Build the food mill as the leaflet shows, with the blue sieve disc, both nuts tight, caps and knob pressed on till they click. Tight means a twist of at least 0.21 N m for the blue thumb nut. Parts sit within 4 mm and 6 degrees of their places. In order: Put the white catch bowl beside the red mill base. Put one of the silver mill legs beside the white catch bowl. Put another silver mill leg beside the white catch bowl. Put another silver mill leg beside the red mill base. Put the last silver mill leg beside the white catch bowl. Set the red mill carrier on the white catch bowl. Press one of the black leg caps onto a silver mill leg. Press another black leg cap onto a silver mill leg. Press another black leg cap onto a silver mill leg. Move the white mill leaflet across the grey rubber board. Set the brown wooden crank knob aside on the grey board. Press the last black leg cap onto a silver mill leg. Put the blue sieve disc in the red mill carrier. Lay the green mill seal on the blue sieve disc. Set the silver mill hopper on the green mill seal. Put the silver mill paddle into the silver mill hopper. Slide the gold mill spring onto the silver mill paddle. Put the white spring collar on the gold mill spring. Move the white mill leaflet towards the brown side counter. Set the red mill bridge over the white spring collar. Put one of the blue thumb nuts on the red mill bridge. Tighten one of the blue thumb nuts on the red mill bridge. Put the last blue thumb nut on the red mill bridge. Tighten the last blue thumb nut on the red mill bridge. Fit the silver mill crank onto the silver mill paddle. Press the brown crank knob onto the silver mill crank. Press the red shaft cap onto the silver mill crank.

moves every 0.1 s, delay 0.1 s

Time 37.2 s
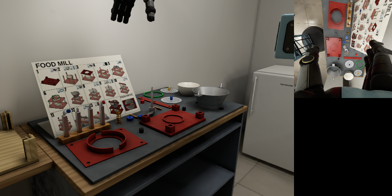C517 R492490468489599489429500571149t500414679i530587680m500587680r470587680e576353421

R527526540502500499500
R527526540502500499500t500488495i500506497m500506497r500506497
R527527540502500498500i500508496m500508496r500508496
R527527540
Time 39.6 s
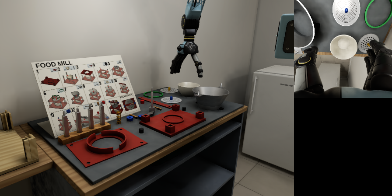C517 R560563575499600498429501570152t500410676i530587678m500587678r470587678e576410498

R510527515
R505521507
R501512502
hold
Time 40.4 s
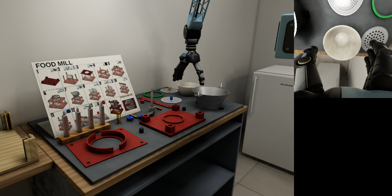C517 R563572580500600499429500570152t500410676i530587678m500587678r470587678e577418503

R496519493
R497523494
R498519498
R500511499
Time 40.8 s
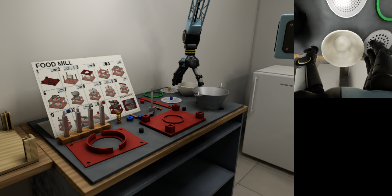C517 R562581578500600499429500570152t500410676i530587678m500587678r470588678e575423505

hold
hold
hold
R500500500t500503500i500498500m500498500r500498500
Rt500506500i500494500m500494500r500494500
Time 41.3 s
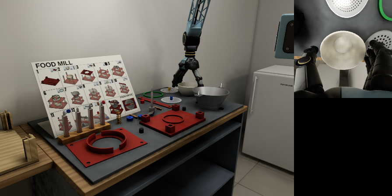C517 R562582578500600499429500570152t500411676i530587678m500587678r470587678e575424505

hold
Rt500504500i500495500m500495500r500495500
Rt500503500i500495500m500495500r500495500
Rt500503500i500495500m500495500r500495500
Rt500503500i500495500m500495500r500495500
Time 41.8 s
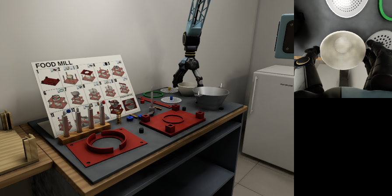C517 R562582578500600499429500570138t500417676i530578678m500578678r470578678e575424505

Rt500503500i500495500m500495500r500495500
Rt500503500i500495500m500495500r500495500
Rt500504500i500495500m500495500r500495500
Rt500504500i500495500m500495500r500495500
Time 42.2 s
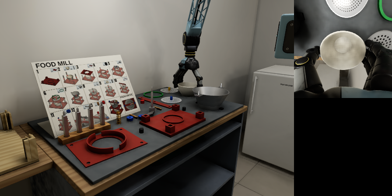C517 R562582578500600499429500570127t500421676i530572678m500572678r470572678e575424505

Rt500504500i500495500m500495500r500495500
Rt500504500i500495500m500499500r500495500
Rt500504500i500495500r500495500
Rt500499500i500495500r500495500
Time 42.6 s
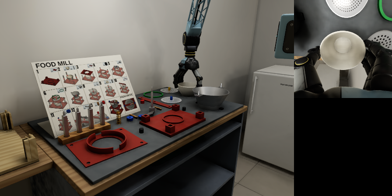C517 R562582578500600499429500570122t500425676i530567678m500570678r470567678e575424505

Ri500495500r500495500
Ri500495500r500499500
Ri500495500
Rt500503500i500499500r500499500
Rt500511501i500497501m500496501r500496501
Rt500517501i500494500m500493501r500492500
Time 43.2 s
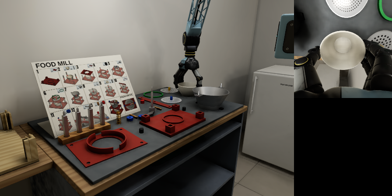C517 R562582578500600499429500570123t500424676i530561678m500570678r470564678e575424505

Rt500520501i500491500m500490501r500490500
Ri500490500r500489500
Rt500516501
Rm500490501
hold
R500497500
R500486500
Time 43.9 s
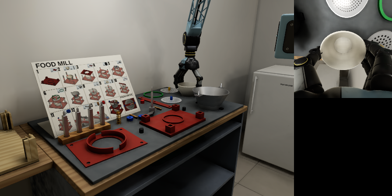C517 R562582577500600499429500570118t500428675i530561678m500570678r470564678e575424505

R499473498
R497461491
R494455482
R489460470500501500500
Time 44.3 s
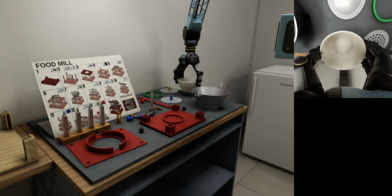C517 R561570575499600500429500570118t500428675i530561678m500570678r470564678e575411499

R485471459
R483483452499501499500
R483491450499501499500
R482496450499502500500
